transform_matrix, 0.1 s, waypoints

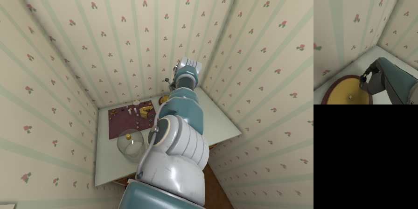R 138 -823 104, 29 -20 -94, -58 -82 0, 10, tips 16 28 125, 15 61 126, 7 45 63, -10 43 56, -22 41 51. Base. Head -73 49. Camera 74 -82 788, 20 -63 -75, -95 -30 0
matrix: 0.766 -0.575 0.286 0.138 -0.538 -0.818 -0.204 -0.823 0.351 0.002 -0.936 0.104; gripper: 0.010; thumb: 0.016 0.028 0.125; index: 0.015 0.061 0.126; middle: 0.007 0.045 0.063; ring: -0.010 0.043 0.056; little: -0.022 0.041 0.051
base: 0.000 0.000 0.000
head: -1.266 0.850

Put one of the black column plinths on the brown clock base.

matrix: 0.767 -0.575 0.285 0.137 -0.538 -0.818 -0.204 -0.823 0.350 0.003 -0.937 0.086; gripper: 0.000; thumb: 0.016 0.037 0.123; index: 0.016 0.051 0.123; ring: -0.011 0.043 0.056; little: -0.021 0.041 0.052
